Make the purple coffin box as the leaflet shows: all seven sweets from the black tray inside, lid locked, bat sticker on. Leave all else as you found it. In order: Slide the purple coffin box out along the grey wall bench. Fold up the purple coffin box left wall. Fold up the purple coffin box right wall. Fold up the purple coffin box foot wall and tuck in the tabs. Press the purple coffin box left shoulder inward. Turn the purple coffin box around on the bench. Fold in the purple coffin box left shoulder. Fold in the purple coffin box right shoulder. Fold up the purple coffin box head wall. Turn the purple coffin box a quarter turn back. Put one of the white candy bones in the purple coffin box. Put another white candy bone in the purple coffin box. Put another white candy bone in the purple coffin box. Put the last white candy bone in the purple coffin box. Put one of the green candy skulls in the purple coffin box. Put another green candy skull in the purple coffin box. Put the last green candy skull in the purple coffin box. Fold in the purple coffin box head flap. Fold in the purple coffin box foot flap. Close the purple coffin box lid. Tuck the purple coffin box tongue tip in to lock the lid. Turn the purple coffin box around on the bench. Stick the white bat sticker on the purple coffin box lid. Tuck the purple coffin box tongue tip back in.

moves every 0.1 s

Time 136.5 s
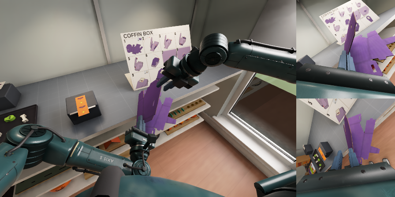C543 R513574346449579535584554500022e611541303 L491610340497499600572569503001e427574288 E486543

L493498500499500473500
L491498500499500466500
L490498500498500465500
L490499500498500465500
L490500500499499465500e486510487
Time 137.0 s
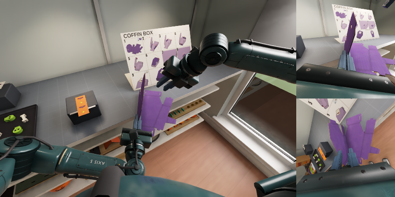C543 R513574346449579535584554500022e611541303 L487608340498499600598520502001e419580282 E486543

L490502500499499465500e488510487
L490503500499500465500e488510487
L490504500499500465500
L490505500498499466500
L491506500498499466500
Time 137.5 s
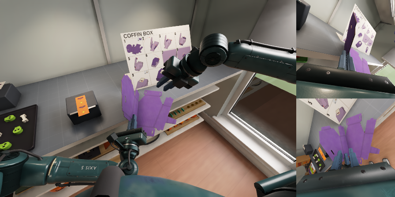C543 R513574346449579535584554500022e611541303 L482609340498499600591458501001e413585275 E486543

L491507499499500465500
L492508499499500465500e494510486
L493508500499499466500e496509488
L495509500499499466500e498511487
L496509500499500466500e499512486
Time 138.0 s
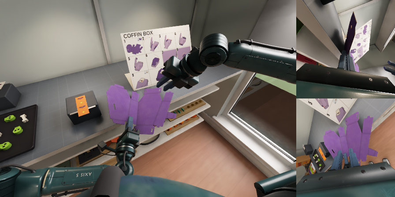C543 R513574346449579535584554500022e611541303 L478613340498500600548412501001e410591267 E486543

L497510500500500466500e500511487
L497509500500500469500e501510489
L499506500499500481500e501506493
L499502500499500493500e500502498
L500501500
